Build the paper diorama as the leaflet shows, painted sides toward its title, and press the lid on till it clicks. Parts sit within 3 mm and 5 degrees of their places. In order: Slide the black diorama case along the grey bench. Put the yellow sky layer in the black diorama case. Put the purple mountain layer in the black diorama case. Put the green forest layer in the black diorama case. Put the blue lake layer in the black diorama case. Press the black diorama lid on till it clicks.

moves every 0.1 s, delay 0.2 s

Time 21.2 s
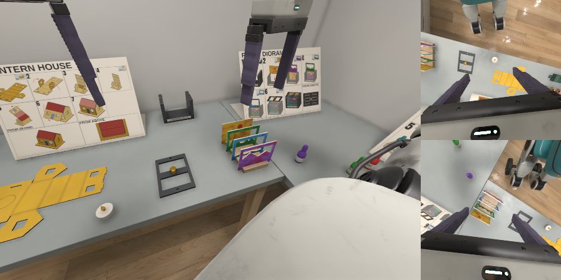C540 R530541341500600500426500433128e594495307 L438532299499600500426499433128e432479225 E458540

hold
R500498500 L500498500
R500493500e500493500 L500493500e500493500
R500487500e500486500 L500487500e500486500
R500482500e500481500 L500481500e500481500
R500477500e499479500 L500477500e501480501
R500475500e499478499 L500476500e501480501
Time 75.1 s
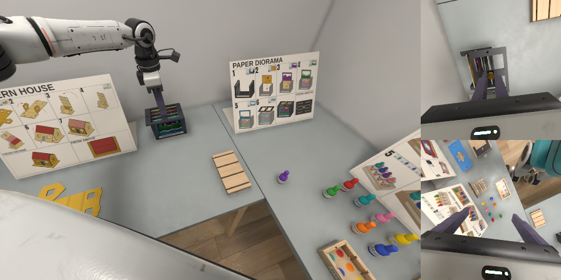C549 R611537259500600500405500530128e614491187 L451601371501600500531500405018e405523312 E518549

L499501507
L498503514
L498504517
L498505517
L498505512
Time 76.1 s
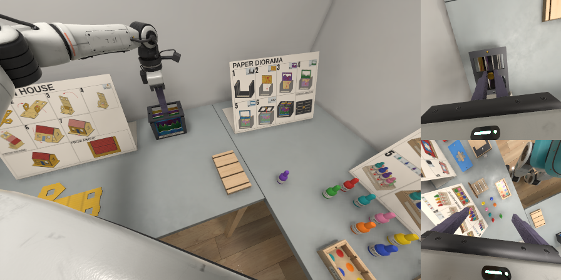C549 R611537259500600500405500530128e614491187 L450605380501600500531500405018e412526316 E518549

L500503500
hold
hold
L500504500
L500507500
L500510500
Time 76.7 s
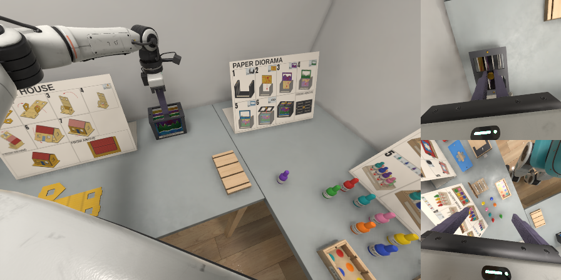C549 R611537259500600500405500530128e614491187 L450606380500600500531500405018e412527316 E518549

L500513500
hold
hold
L500508500
L500503500
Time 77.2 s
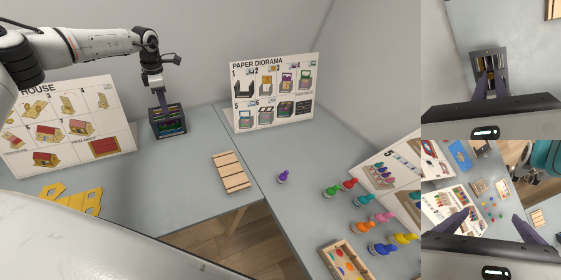C549 R611537259500600500405500530128e614491188 L450607380501600501531501405018e412527317 E518549

L500499500
L500495500
L500494500
hold
hold
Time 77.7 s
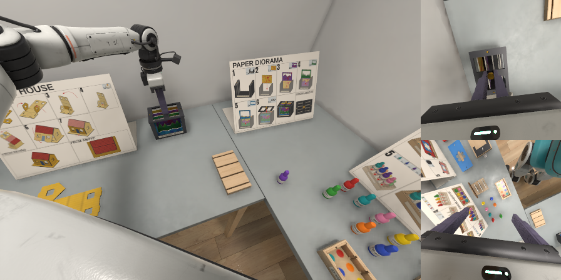C549 R611537259500600500405500530128e614491187 L450605380500600500531500405018e412527316 E518549

hold
L500502500
L500504500500500500522
L500503500
hold
hold
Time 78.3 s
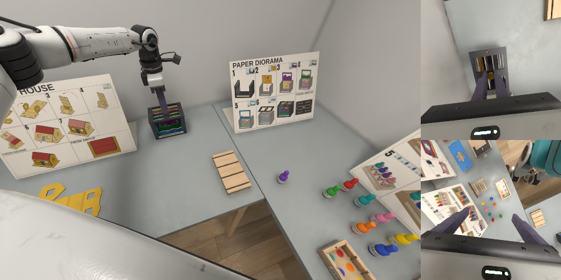C549 R611537259500600500405500530128e614491187 L450606380500600500531500405018e412527316 E518549

hold
hold
hold
hold
L500490500
L500478499e500487498
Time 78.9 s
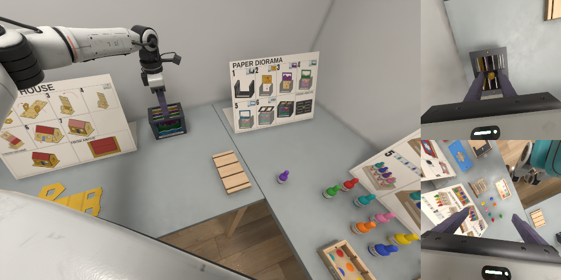C549 R611537259500600500405500530128e614491187 L450606380500600500531500405040e412527316 E518549

L500468493
L500465484
L499471472
L499479461
L499484457
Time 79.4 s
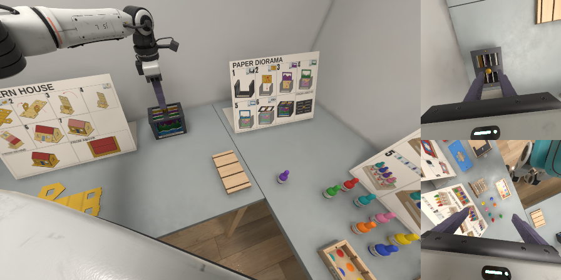C549 R611537259500600500405500530128e614491187 L450592375500600501531501405040e405519311 E518549

L499487459
L499491467
L500493476
L500496487
hold
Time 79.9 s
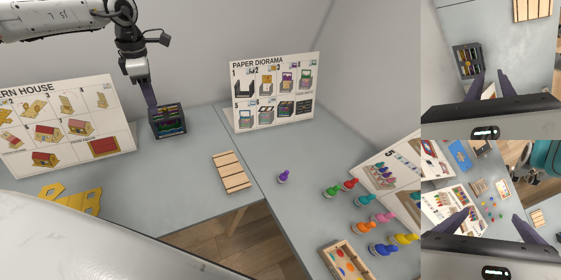C549 R611537259500600500405500530128e614491187 L449584354500600501531501405040e393517303 E518549

hold
hold
hold
hold
hold
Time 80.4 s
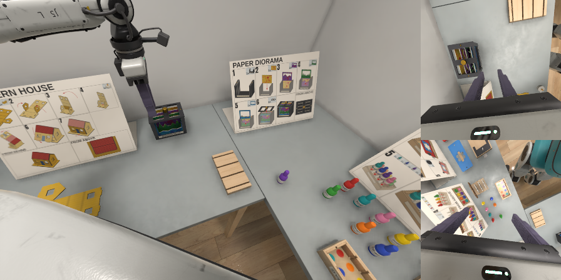C549 R611537259500600500405500530128e614491187 L449584352500600500531500405040e393517303 E518549

hold
hold
hold
hold
hold
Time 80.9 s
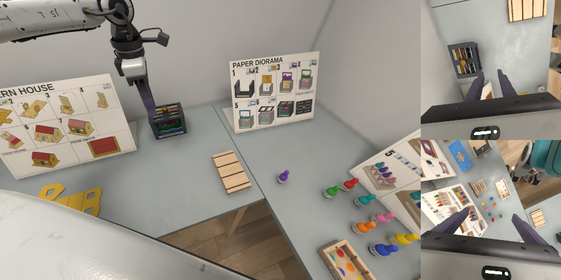C549 R611537259500600500405500530128e614491187 L449584352500600500531500405040e393517303 E518549

hold
hold
hold
hold
hold
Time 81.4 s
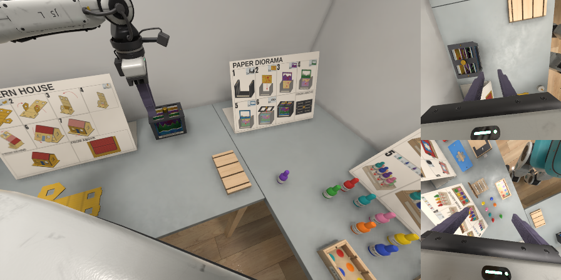C549 R611537259500600500405500530128e614491187 L449584352500600500531500405040e393517303 E518549

done
